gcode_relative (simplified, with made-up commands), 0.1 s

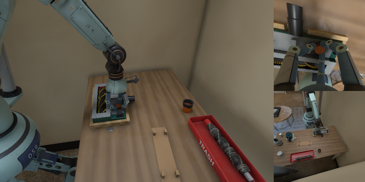R 391 136 53, -1 0 -100, -19 -98 0, 21, tips 0 -18 146, 18 1 145, -11 16 145. Base. Camera 455 -423 517, 3 82 -57, 100 -4 -1

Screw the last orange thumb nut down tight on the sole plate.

G91 G1 X-0.4 Y0.4 Z1.0 A0.0 B0.0 C0.0 S5.7
M100 (thumb) 0.5 -6.6 3.3
M100 (index) 13.7 -4.0 6.7
M100 (middle) -3.3 13.2 7.3
